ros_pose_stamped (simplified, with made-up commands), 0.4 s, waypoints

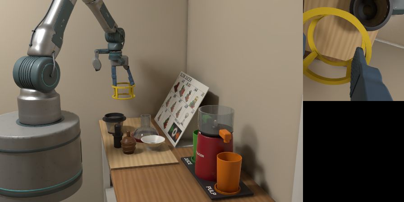R 479 300 221, 0 0 -100, -95 31 0, 70. Camera -261 -1336 610, 48 84 -25, 87 -50 0
pose: {position: {x: 0.4794, y: 0.2996, z: 0.2214}, orientation: {x: -0.587, y: 0.810, z: -0.001, w: 0.002}}
gripper: {position: 0.0698}

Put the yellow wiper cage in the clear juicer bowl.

pose: {position: {x: 0.5003, y: 0.2081, z: 0.2689}, orientation: {x: -0.587, y: 0.810, z: -0.004, w: -0.001}}
gripper: {position: 0.0716}
